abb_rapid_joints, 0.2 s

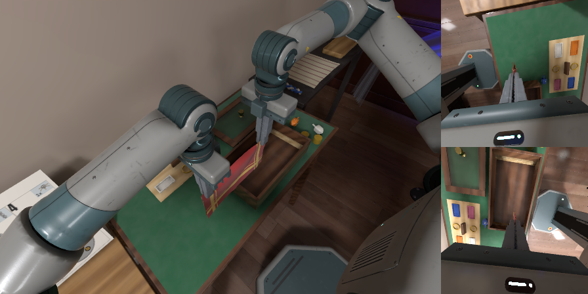R joints 110 24 -87 116 -70 92 -2, 473 -47 225, 1 1 -100, -100 -8 -1, 3. L joints 104 41 -79 125 110 -100 1, 455 175 225, 1 1 -100, 100 7 1, 3. Torso joints 590. Base. Camera 229 284 702, 50 -37 -78, -66 -75 -7
T_ROB_R: MoveAbsJ [109.6,24.4,-86.9,115.9,-69.7,91.7,-2.2], vmax, fine, tool0;
T_ROB_R: g_MoveTo 2.8;
T_ROB_L: MoveAbsJ [104.3,41.4,-79.1,125.4,110.3,-100.5,1.0], vmax, fine, tool0;
T_ROB_L: g_MoveTo 2.7;
Set_torso [590.2];
Set_base [0.0,0.0,0.0];

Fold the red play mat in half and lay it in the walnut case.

T_ROB_R: MoveAbsJ [109.7,34.7,-86.7,122.3,-68.6,93.2,-6.3], vmax, fine, tool0;
T_ROB_R: g_MoveTo 5.3;
T_ROB_L: MoveAbsJ [105.1,31.2,-79.8,124.2,110.6,-97.4,9.6], vmax, fine, tool0;
T_ROB_L: g_MoveTo 4.2;
Set_base [0.0,-0.2,0.0];
